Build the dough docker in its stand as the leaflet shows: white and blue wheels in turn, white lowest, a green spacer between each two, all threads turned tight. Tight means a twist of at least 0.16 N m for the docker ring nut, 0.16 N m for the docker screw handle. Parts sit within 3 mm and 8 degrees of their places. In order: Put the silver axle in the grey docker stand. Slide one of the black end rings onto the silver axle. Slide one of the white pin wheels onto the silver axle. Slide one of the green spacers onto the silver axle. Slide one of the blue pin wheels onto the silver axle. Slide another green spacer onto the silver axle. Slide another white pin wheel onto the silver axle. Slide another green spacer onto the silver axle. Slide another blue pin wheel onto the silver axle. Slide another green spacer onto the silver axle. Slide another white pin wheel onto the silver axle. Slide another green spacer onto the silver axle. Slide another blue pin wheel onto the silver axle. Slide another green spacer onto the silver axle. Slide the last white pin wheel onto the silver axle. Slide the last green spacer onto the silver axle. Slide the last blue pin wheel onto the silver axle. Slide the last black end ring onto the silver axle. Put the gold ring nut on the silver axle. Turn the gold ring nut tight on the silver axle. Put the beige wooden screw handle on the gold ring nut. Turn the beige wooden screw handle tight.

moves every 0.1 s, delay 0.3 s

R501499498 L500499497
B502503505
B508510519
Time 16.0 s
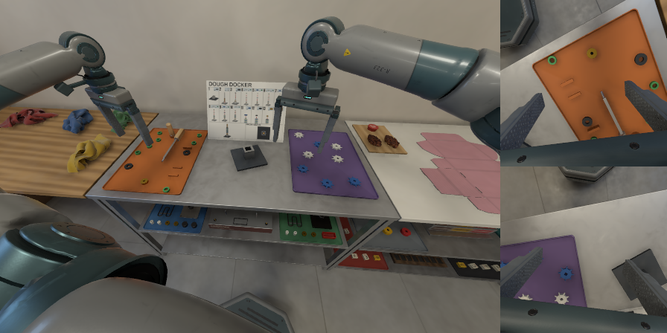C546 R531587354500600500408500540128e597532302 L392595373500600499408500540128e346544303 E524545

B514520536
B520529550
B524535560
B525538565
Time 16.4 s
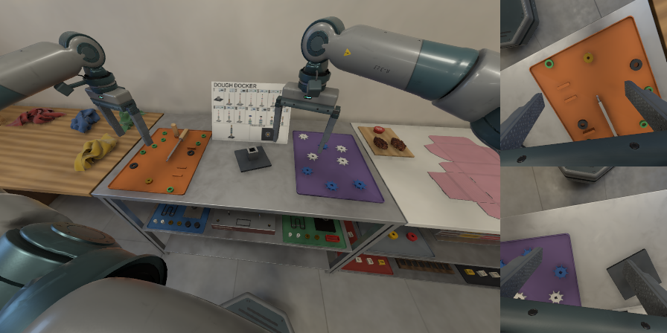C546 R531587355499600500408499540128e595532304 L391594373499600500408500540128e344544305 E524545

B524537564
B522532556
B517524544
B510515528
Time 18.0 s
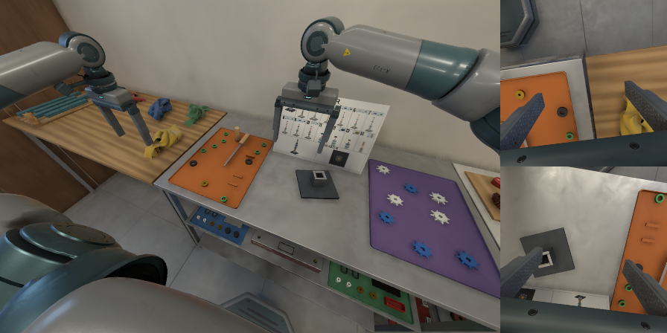C546 R531587354500600500408500540128e597532302 L392595373500600499408500540128e346544303 E524545

hold
E488497
E463490
E435483
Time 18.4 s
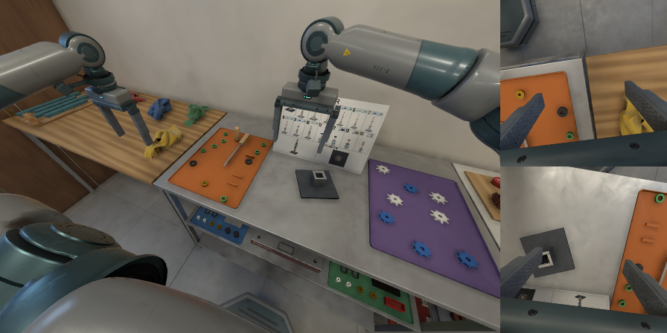C547 R531587354500600500408500540128e597532302 L392595373500600499408500540128e346544303 E524545

E419479
E426481
E451487
hold
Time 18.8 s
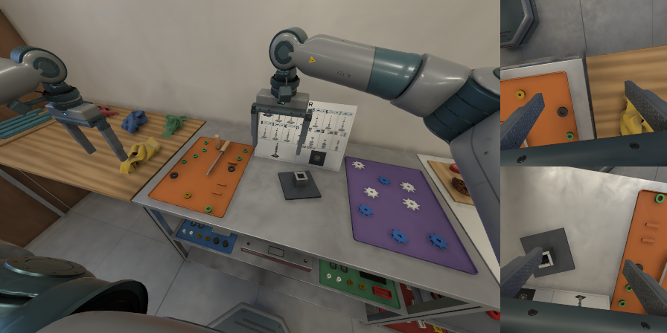C543 R503588359500600500402500520128e579533322 L363596347500600499402500519128e334545269 E511542

hold
hold
hold
hold
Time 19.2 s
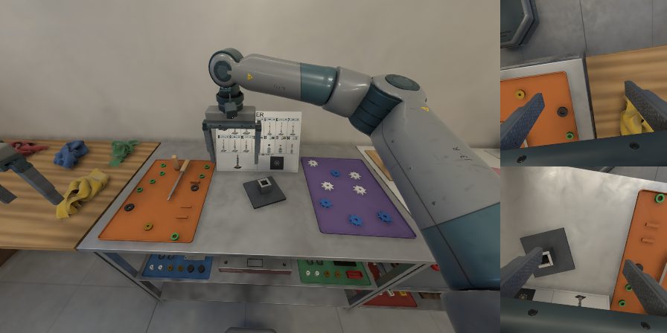C541 R481589358500600500400500503128e562534334 L345597323500600499400500503128e329546241 E502540

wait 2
L501499498
L502500500501501500500
L502502503502501499500
L503503506503502499500
L504505509505503498500e500503502
L505506512506504498500e500503502
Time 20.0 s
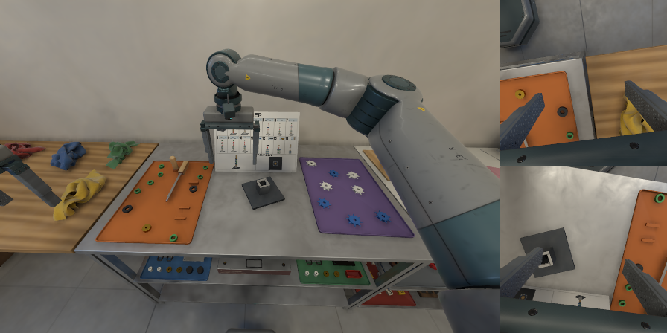C541 R481589358500600500400500503128e562534334 L345597323501600500400501503128e329547241 E501540

L506507515507504498500
L507507519508505497500
L508508522510505497500
L509509526511506496500
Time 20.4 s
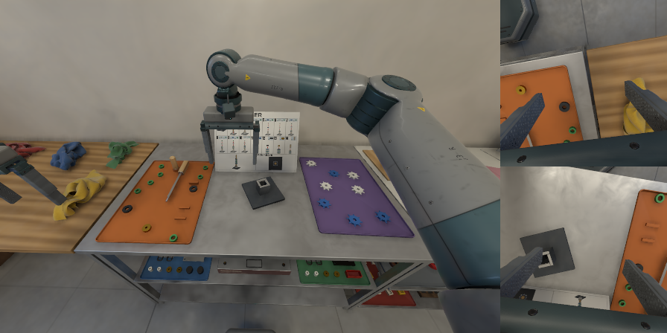C541 R481589358500600500400500503128e562534334 L346599327503600505400503506128e329547241 E501540

L511509528513507497500
L512509531514508496500
L513508533515508497500
L514507536516508497500
